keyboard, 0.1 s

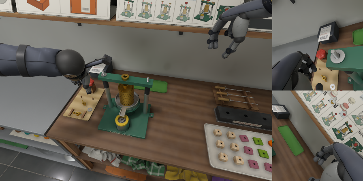R 241 191 346, 0 100 0, -23 0 97, 37, tips 15 21 125, 24 73 125, 6 72 125, -10 40 66, -21 39 60. L -205 397 391, 0 100 0, 41 0 -91, 17, tips 17 -24 106, 17 -69 107, 6 -43 74, -10 -40 66, -22 -39 60. Base. Camera 572, 0 73 69, 100 0 0

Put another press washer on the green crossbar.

R> x1 L> a5 f24 e4
